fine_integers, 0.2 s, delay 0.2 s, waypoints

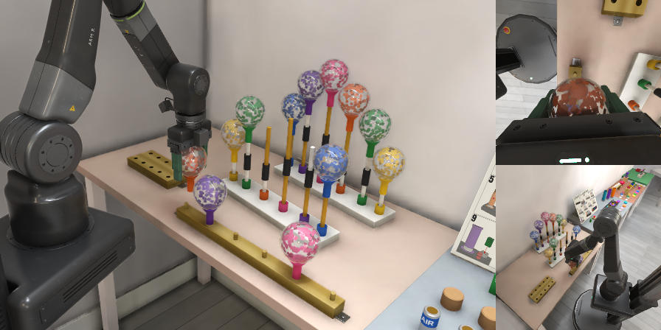R 386 -135 142, 0 0 -100, 98 -18 0, 81. Base. Camera -518 -669 661, 83 35 -43, 41 -91 4
38559,-13504,14185,-24134,-20083,-24,8130,0,0,0

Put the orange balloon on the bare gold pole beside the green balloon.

44029,-21134,24371,-24905,-19114,28,7723,-37,-25,0
